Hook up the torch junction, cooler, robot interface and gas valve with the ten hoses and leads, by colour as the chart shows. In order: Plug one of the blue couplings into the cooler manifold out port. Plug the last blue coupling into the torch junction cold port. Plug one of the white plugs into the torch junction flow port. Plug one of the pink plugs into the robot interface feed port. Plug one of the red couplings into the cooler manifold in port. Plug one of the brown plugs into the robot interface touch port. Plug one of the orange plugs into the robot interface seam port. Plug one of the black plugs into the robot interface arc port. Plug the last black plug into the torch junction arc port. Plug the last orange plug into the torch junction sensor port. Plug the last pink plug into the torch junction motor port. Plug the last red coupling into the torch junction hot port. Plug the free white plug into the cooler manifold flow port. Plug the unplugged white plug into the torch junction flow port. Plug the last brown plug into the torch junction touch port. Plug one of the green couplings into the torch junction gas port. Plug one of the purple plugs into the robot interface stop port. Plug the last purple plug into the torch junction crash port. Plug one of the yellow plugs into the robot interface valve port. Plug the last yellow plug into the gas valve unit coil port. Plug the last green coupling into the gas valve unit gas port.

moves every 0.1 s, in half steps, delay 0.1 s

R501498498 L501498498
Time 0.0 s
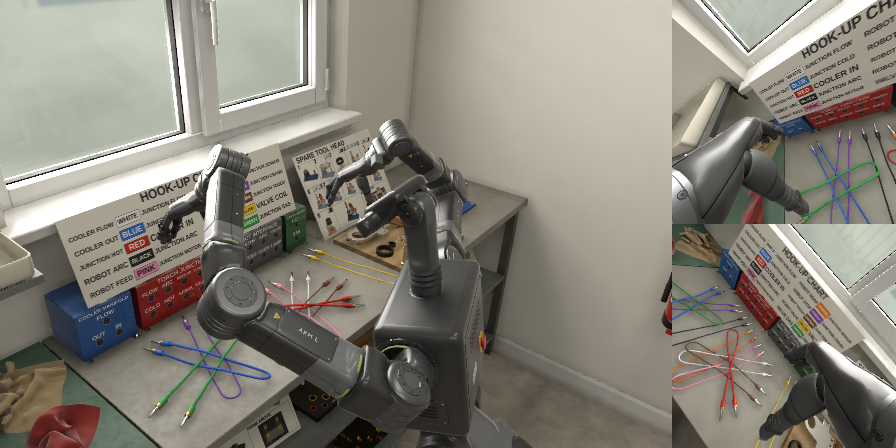C529 R516674586500600500406500533096t515488623i521606624m504606625r487607622l472604602e585675617 L428664521500600500594500467096t515512623i521394624m504394625r487393622l472396602e461649441

Lm500502500
Li498500500m500519499r500511501l500502501
Li496500500m500544485r500542494l502524507
Li495500500m502556462r502564467l506554496
Lm502542456r503552448l507562468
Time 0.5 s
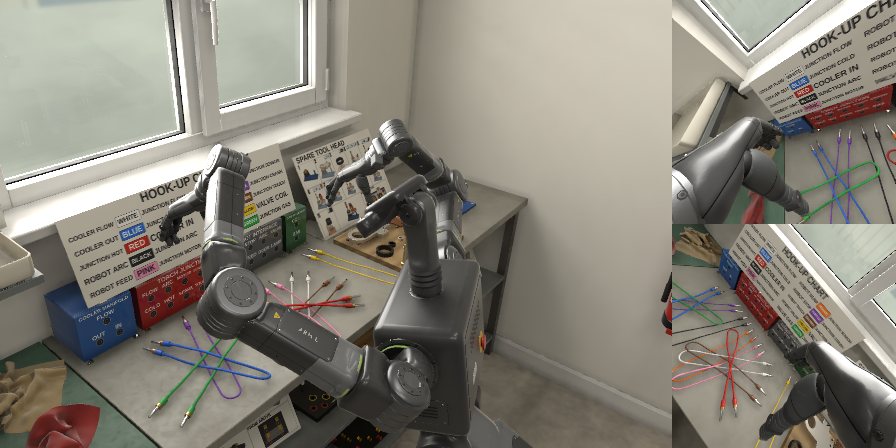C529 R516674586500600500406500533096t515488623i521606624m504606625r487607622l472604602e585675617 L428665521500600500594500467086t515512623i518395624m504426618r487421620l473410608e461649442

Li498500500m502519468r502524453l504539454
Ll502512462
Lm500501493r500500493
Lm500500495r500500498
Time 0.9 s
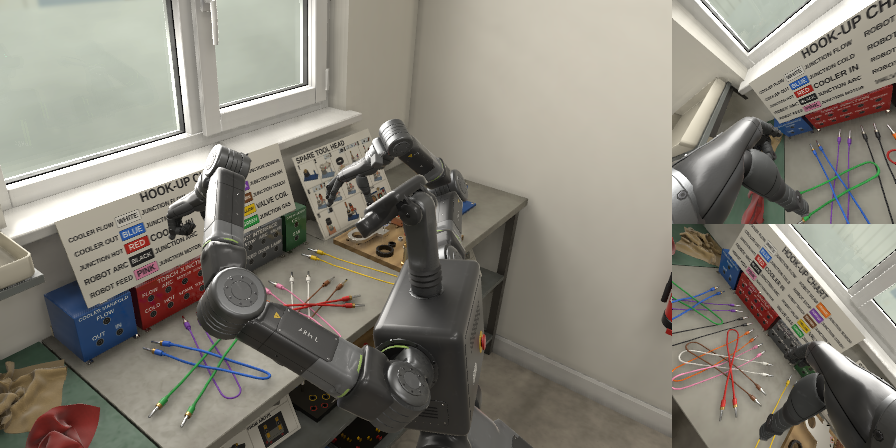C529 R516674586500600500406500533096t515488623i521606624m504606625r487607622l472604602e585675617 L428665521500600500594500467071t515512623i516395624m506457579r490460568l478461563e461649442

Lr500500498l500500498
L498496499501500504500
L490494500504502507500
L480490503505502511500
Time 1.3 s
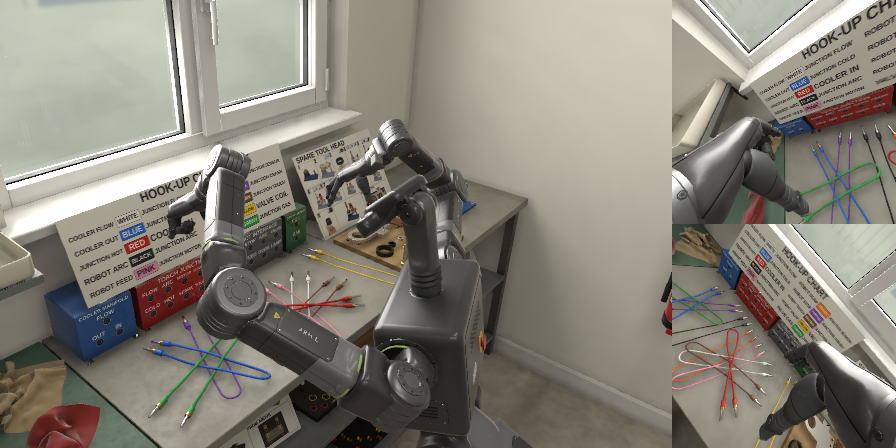C529 R516674586500600500406500533096t515488623i521606624m504606625r487607622l472604602e585675617 L427664522499600500594501467072t515512623i516395624m506456574r490460566l478461560e461649442

L473486507506504517500
L467482510508506523500
L460476512511508528500e500498490
L454470513510508533500e502496489
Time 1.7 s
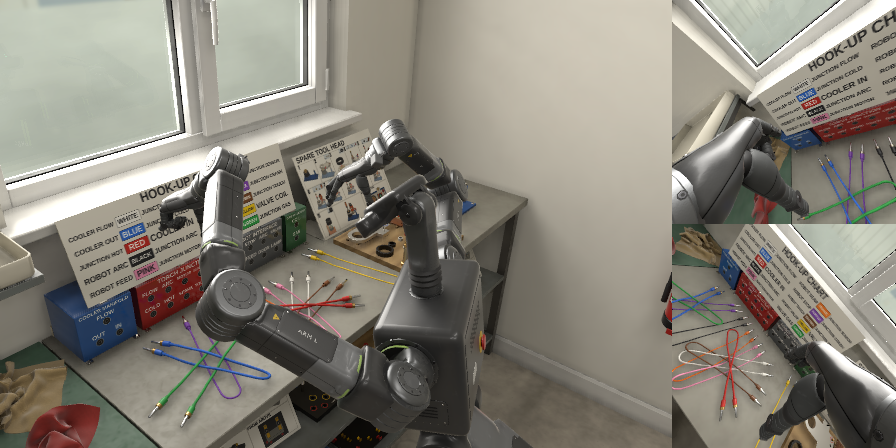C529 R516674586500600500406500533096t515488623i521606624m504606625r487607622l472604602e585675617 L421662524487599505592514464072t515512623i516395624m506456574r490460566l478461560e461650441

L449462512509510539500e501496487
L450458514509514545500e498500484
L450452516508518550500e498502482
L453446518507522554500e498500482
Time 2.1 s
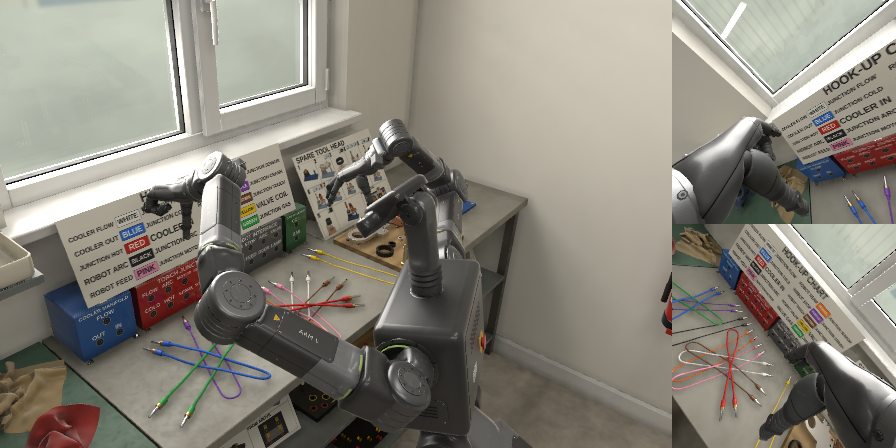C529 R516674586500600500406500533096t515488623i521606624m504606625r487607622l472604602e585675617 L410655527462592512582540458072t515512623i516394624m506456574r490460566l478461560e461649438

L457438519504524559500e499500480
L467434518498526562500e499500480
L478432518492530568500e499500480
L488432519485534574500e501498477
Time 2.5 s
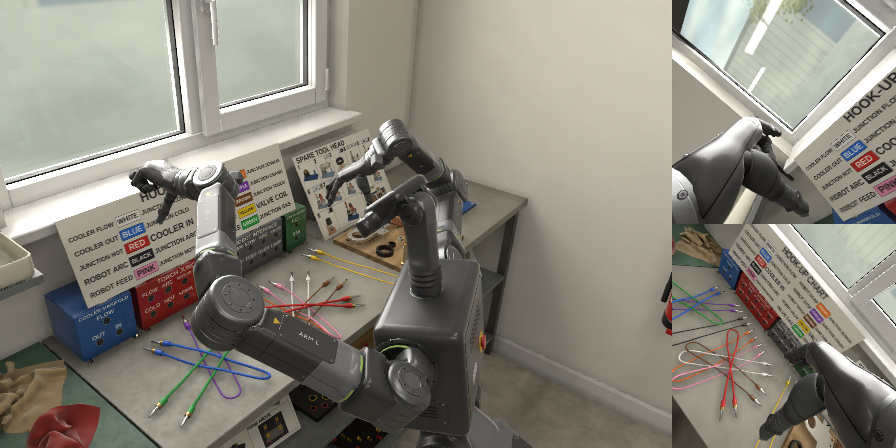C529 R516674586500600500406500533096t515488623i521606624m504606625r487607622l472604602e585675617 L401642532432571521553566447072t515512623i516394624m506456574r490460566l478461560e461649435

L501436520477536577500e502498475
L515444521470538581500e502498475
L529454520463538585500e504496472
L542470519456538589500e506494472
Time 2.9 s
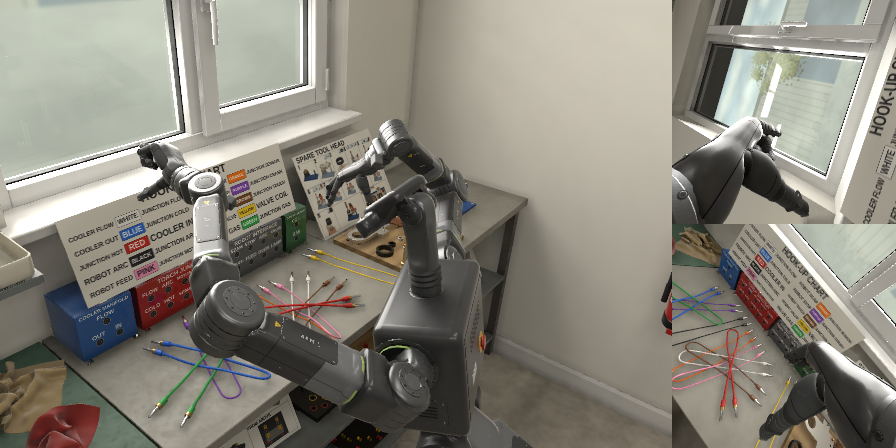C529 R516674586500600500406500533096t515488623i521606624m504606625r487607622l472604602e585675617 L401629537411533532500569428072t515512623i516394624m506456574r490460566l478461560e462648430

L549488517446538593500e507494470
L554514512438538593500e507494470
L552536504434536594500
L550560494429536591500
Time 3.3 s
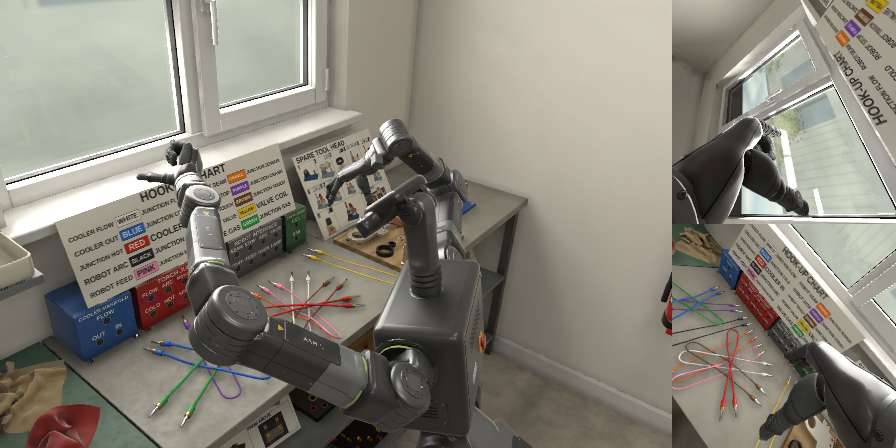C529 R516674586500600500406500533096t515488623i521606624m504606625r487607622l472604602e585675617 L410627541414492550449522417072t515512623i516394624m506456574r490460566l478461560e463647424

L543582481423536590500e513490468
L533600465418538586500
L518618448414536580500
L507628428411536575500
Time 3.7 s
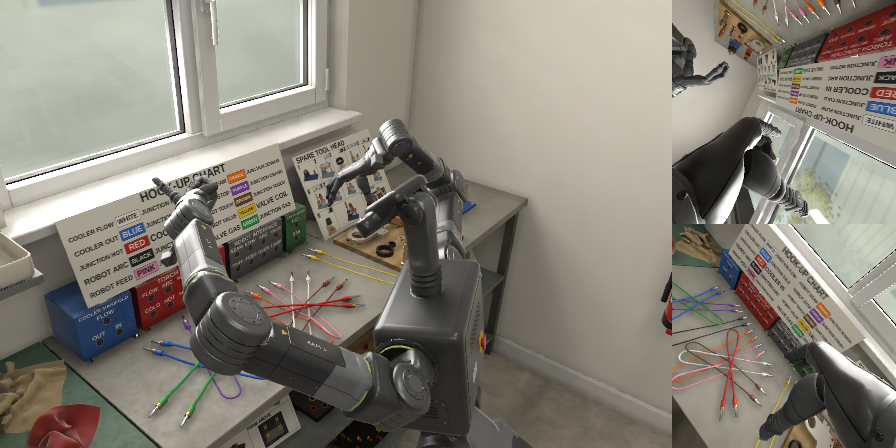C529 R516674586500600500406500533096t515488623i521606624m504606625r487607622l472604602e585675617 L419643538440480577440447440072t515512623i516394624m506456574r490460566l478461560e465645417

L496632408409536565500e514492472
L487628388409534557500e512496472
L477620372409532549500e512496474
L474610356409530540500e513494476
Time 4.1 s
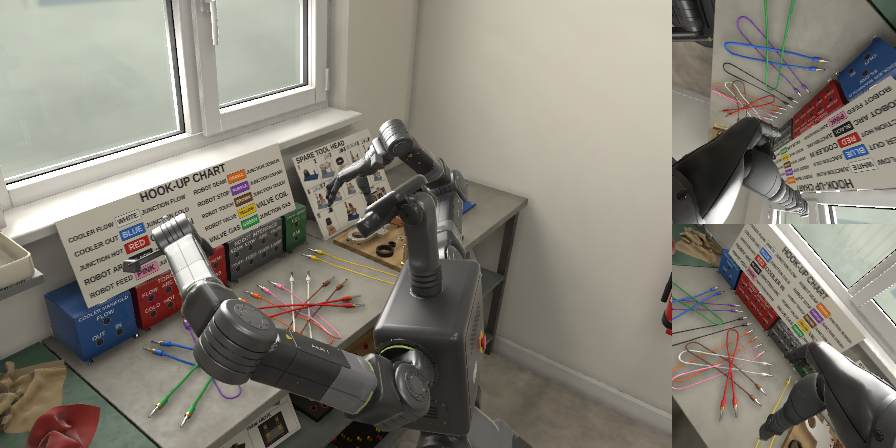C529 R516674586500600500406500533096t515488623i521606624m504606625r487607622l472604602e585675617 L418671520463512592467405499072t515512623i516394624m506456574r490460566l478461560e468644411

L471592346411526532500e513494478
L471576338411522525500e513494478
L473560338416518518500e512494483
L478542339421514513500e510496483
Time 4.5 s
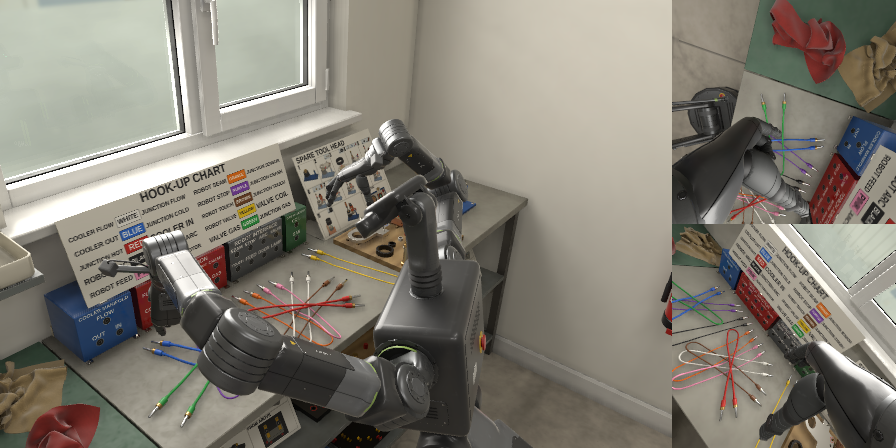C529 R516674586500600500406500533096t515488623i521606624m504606625r487607622l472604602e585675617 L413690490472557577492418557072t515512623i516394624m506456574r490460566l478461560e471643406

R501498498 L483530344426510508500e510498483
L488514355431508504500e509498486
L493504366436504501500e509498487
L498494381444502497500e508498490
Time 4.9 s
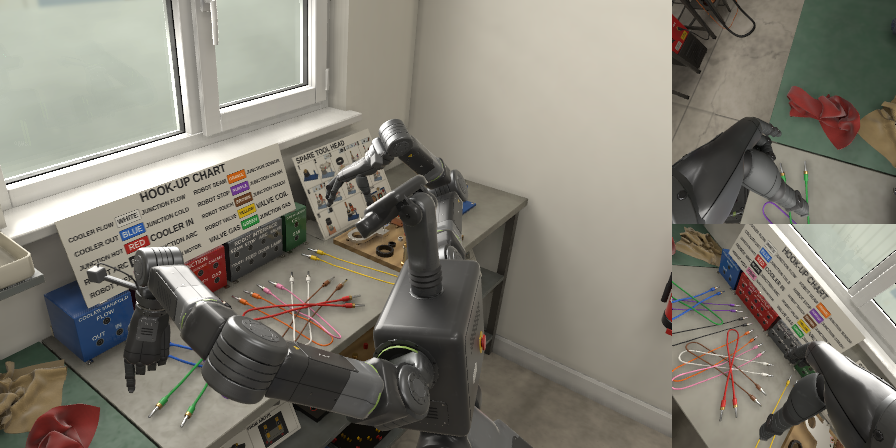C529 R516674586500600500406500533096t515488623i521606624m504606625r487607622l472604602e585675617 L410697459473586544501455589072t515512623i516394624m506456574r490460566l478461560e473643401

L504490396450498496500e506498492
L505486408456498496500e506498492
L507486424464498496500e504498493
L506486441472496496500e505498495
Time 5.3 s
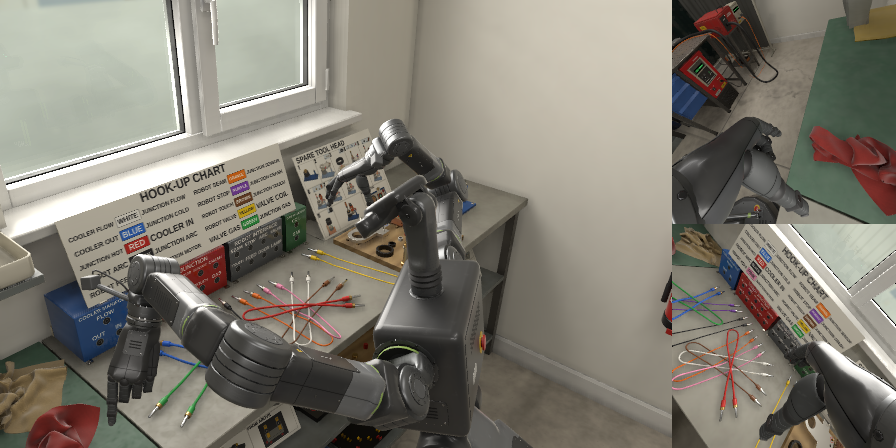C529 R516674586500600500406500533096t515488623i521606624m504606625r487607622l472604602e585675617 L410696437476596514500485599072t515512623i516394624m506456574r490460566l478461560e474643399

L506488455479496497500e503498497
L505492468483498498500e501502498
L504494481
hold
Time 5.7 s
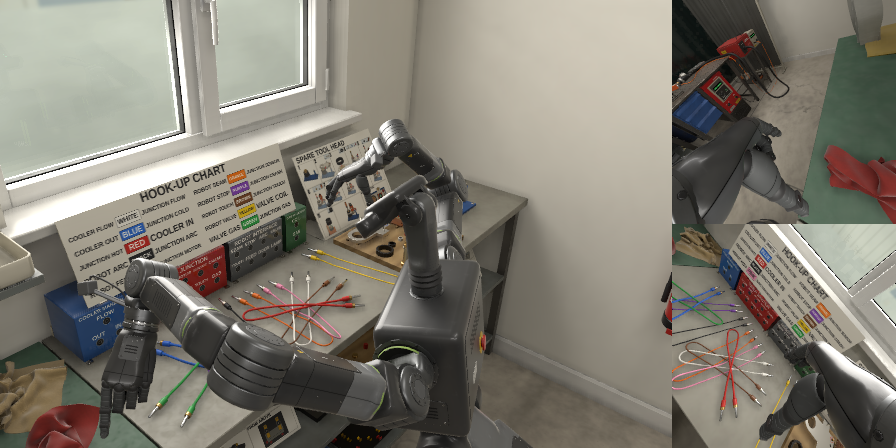C529 R516674586500600500406500533096t515488623i521606624m504606625r487607622l472604602e585675617 L411694429477597501499498600072t515512623i516394624m506456574r490460566l478461560e475643398

hold
L502498500
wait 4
L501496498
hold
hold
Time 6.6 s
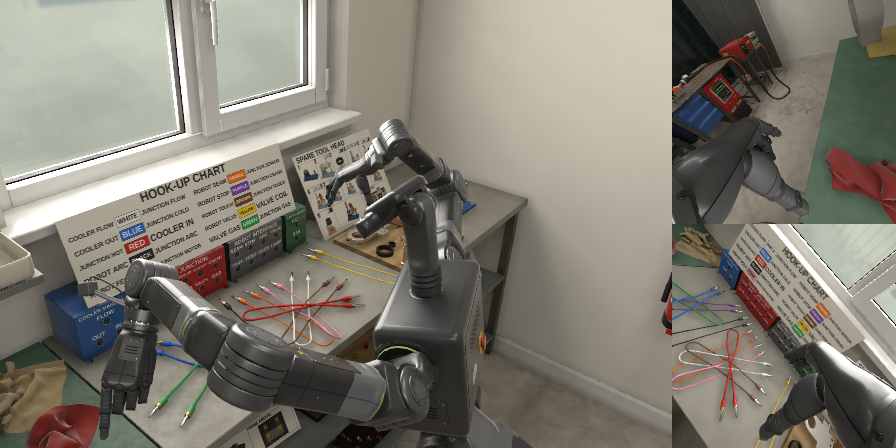C529 R516673586500600500406500533096t515488623i521606624m504606625r487607622l472604602e585675617 L411694428478597500499500600072t515512623i516394624m506456574r490460566l478461560e475643397

hold
R493496498494500499500 L498508500t500497501i500503501
R485494495485502497500 L493522504t500492502i500508502
R468492493472502494500 L483542508t500489501i500511501
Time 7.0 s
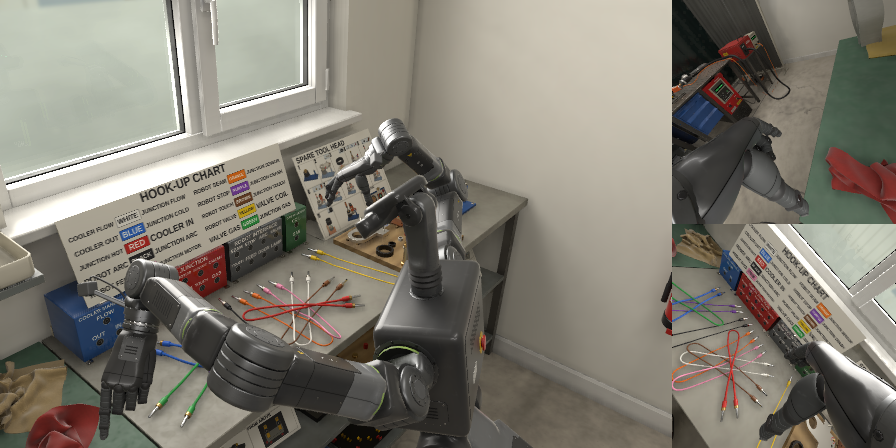C529 R515673586500600497406501533096t515488623i521606624m504606625r487607622l472604602e585675617 L411694428478597500499500600070t515511623i516396624m506456574r490460566l478461560e475643397

R454488490459504491500 L474560512t500489501i500512500
R441486487448508490500 L467578516t500491498i500511494
R435484487442512489500 L461588520t500491493i500512486e455546525
R438486488444514489500 L463586519t500489486i501512483e457548525
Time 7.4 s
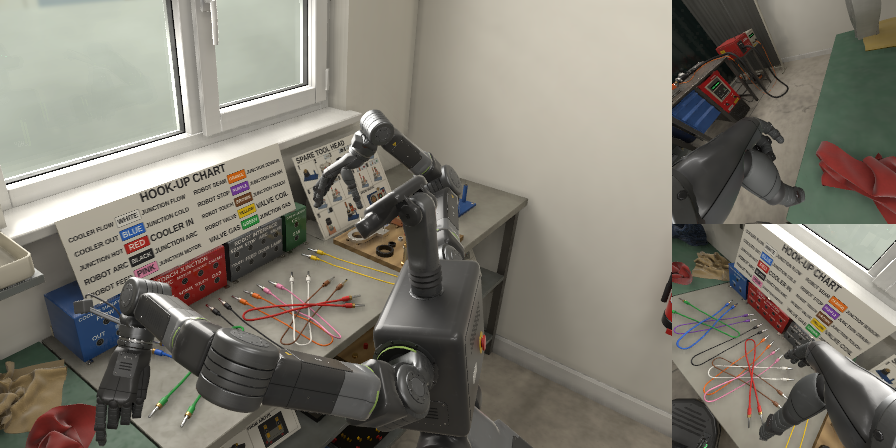C529 R506671583506595469408517535096t515488623i521606624m504606625r487607622l472604602e580672617 L405707431478597500498500600047t515497624i516413622m506456574r490460566l478461560e470647401

R446486488451514491500 L469574516500498502500t501489484i501510488e464542523
R463488490464510494500e474500502 L480552511t501490488i501510495
R478490493477508497500 L489532507t501488494i501510499
R490494494 L497516503t501490498i501511500
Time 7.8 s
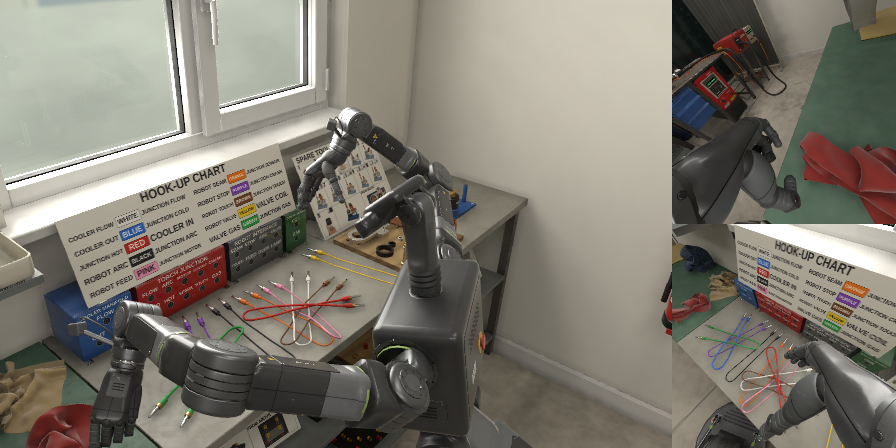C529 R496668580508581442412533534096t515488623i521606624m504606625r487607622l472604602e574670617 L399721434477597499498500600027t517483608i517427608m506456574r490460566l478461560e463655405

R497496497 Lt501489499i501505500
R501498498500500500500 Li500504500
Lt500495500i500502500
Lt499501499i501508497m500500499r500500499l501500499
